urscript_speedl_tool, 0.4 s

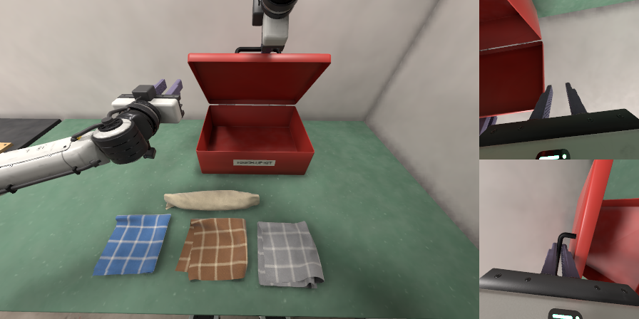R 73 126 558, 1 65 76, -1 76 -65, 12. L -192 191 478, 2 3 100, -100 0 2, 34. Base. Head 0 46. Camera 1279, 0 72 70, 100 0 0

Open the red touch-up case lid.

speedl(in_tool([0.001, -0.039, 0.014, -0.07, 0.00, 0.01]), a=5) # right
rq_move(237) # right
speedl(in_tool([-0.013, -0.028, 0.037, 0.00, -0.03, 0.00]), a=5) # left
rq_move(187) # left
set_base([0.000, 0.000, 0.000])
set_head([0.00, 0.00])
